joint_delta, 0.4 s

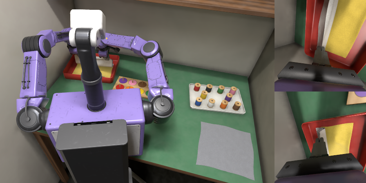R joints 109 6 67 64 70 85 137, 653 -20 893, 38 -9 -92, -89 22 -39, 2. L joints 130 0 13 68 0 -46 102, 697 153 895, 39 -9 -92, -89 22 -40, 2. Torso joints 633. Base. Camera -461 -84 1699, 70 -9 -71, -11 -99 2

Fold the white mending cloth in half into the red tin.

R485508504533514512513498 L505503494542506487504498 B500500500
